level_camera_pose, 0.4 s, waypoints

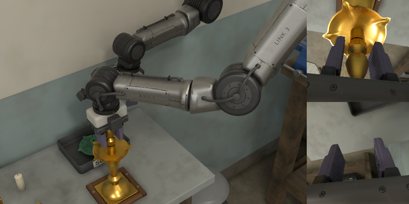R -98 761 1025, -8 100 -5, -50 0 87, 48. L -135 743 821, 0 100 0, 81 0 59, 40. Base. Camera 1769, -1 61 80, 100 2 0
R476690506492600495450500587048 L466686455500600500581500559040 B500500500

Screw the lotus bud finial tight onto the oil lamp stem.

R475690506 L466686455500600501538500592040 B499500500
